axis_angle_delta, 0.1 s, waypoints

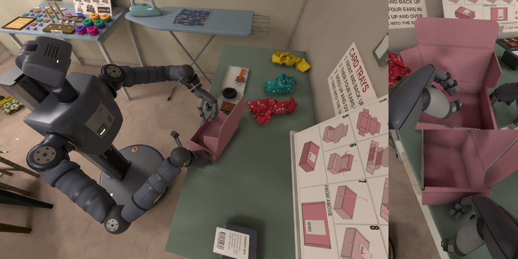R 539 -20 822, -29 2 -96, 75 63 -21, 50, tips 15 14 124, 23 79 125, 6 78 125, -10 40 66, -21 39 60. L 566 143 954, 11 -61 -78, -99 -7 -8, 14, tips 15 -33 124, 24 -61 125, 6 -61 125, -10 -40 66, -22 -39 59. Base. Camera 678 -343 1605, -19 53 -83, 96 27 -6

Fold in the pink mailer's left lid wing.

right position: 0.0 -0.1 -1.1; rotation: -0.39 0.92 -0.05 1.7; gripper: 6.0; thumb: 0.0 0.0 0.0; index: 0.0 0.0 0.0; middle: 0.0 2.1 0.3; ring: 0.0 0.0 0.0; little: 0.0 0.0 0.0
left position: 0.3 0.1 -0.1; rotation: -0.10 0.98 0.20 0.1; gripper: 1.3; thumb: 0.0 -0.1 0.0; index: 0.0 0.0 0.0; middle: 0.0 0.0 0.0; ring: 0.0 0.0 -0.1; little: 0.1 0.0 -0.1
base: 0.0 0.0 0.0
